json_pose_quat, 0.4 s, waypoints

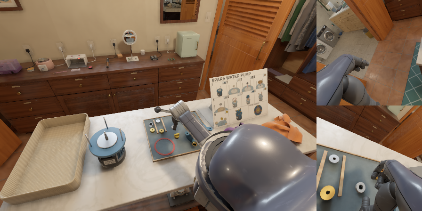R 437 -506 47, 0 0 -100, 58 -81 0, 27, tips 17 18 107, 16 76 107, 6 44 74, -10 40 66, -22 39 60. L 380 443 316, 0 0 -100, -94 -35 -1, 96, tips 15 12 123, 21 -106 124, 4 -106 125, -13 -107 122, -28 -104 102. Base. Head -43 40. Camera 78 -41 660, 57 -53 -63, -68 -73 0
{"right": {"position": [0.437, -0.506, 0.047], "rotation": [0.001, -0.952, -0.305, -0.002], "gripper": 0.027, "thumb": [0.017, 0.018, 0.107], "index": [0.016, 0.076, 0.107], "middle": [0.006, 0.044, 0.074], "ring": [-0.010, 0.040, 0.066], "little": [-0.022, 0.039, 0.060]}, "left": {"position": [0.380, 0.443, 0.316], "rotation": [0.003, -0.821, 0.571, -0.001], "gripper": 0.096, "thumb": [0.015, 0.012, 0.123], "index": [0.021, -0.106, 0.124], "middle": [0.004, -0.106, 0.125], "ring": [-0.013, -0.107, 0.122], "little": [-0.028, -0.104, 0.102]}, "base": [0.000, 0.000, 0.000], "head": [-0.745, 0.700]}

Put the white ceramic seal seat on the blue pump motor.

{"right": {"position": [0.444, -0.511, 0.019], "rotation": [0.002, -0.952, -0.305, -0.001], "gripper": 0.017, "thumb": [0.017, 0.026, 0.105], "index": [0.017, 0.068, 0.105], "ring": [-0.010, 0.040, 0.065], "little": [-0.021, 0.039, 0.059]}}
